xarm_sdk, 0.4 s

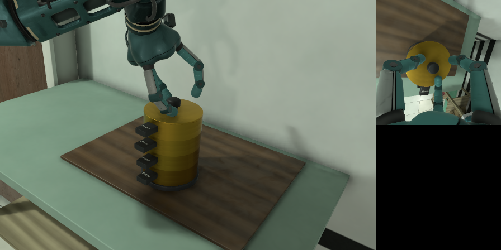R 467 -318 186, 31 -33 -89, -36 -91 21, 56, tips 0 -40 152, 29 17 152, -31 18 152. Base. Camera -45 -641 442, 77 45 -46, 53 -85 7
arm.set_servo_cartesian([466.7, -317.9, 185.6, 166.9, -23.7, -16.4])
arm.set_gripper_position(322)
arm.move_thumb(0.0, -40.4, 152.4)
arm.move_index(28.7, 16.5, 152.3)
arm.move_middle(-30.7, 17.7, 152.1)
base.move(0.0, 0.0, 0.0)

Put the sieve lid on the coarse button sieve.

arm.set_servo_cartesian([465.3, -317.3, 199.0, 166.9, -23.7, -16.4])
arm.set_gripper_position(400)
arm.move_thumb(0.0, -45.2, 152.6)
arm.move_index(39.2, 22.5, 152.3)
arm.move_middle(-38.8, 22.5, 152.4)
base.move(-0.1, 0.0, 0.0)
